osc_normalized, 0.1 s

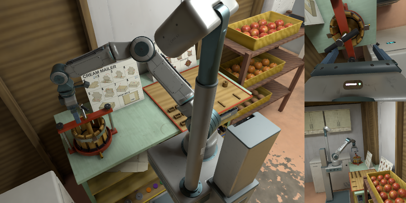R 456 440 286, 0 0 -100, -100 8 0, 110. Base. Camera -378 450 1005, 66 -33 -67, -49 -87 -5

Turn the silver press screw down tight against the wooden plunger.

[-0.019, -0.122, -0.004, -0.003, 0.001, 0.069, -1.00, 0.000, 0.000, 0.000]
